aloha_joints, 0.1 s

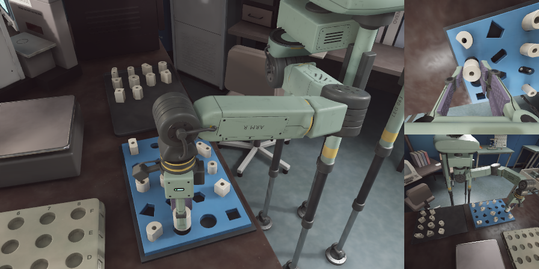R joints -83 104 81 82 76 101 13, 658 361 77, 0 -1 -100, -26 -97 0, 35. Torso joints 604. Base. Camera 753 801 659, -23 -73 -64, -95 31 0
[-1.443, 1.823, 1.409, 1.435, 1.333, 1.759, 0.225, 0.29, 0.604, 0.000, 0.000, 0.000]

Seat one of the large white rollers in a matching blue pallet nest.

[-1.448, 1.809, 1.418, 1.449, 1.344, 1.744, 0.220, 0.23, 0.604, 0.000, 0.000, 0.000]
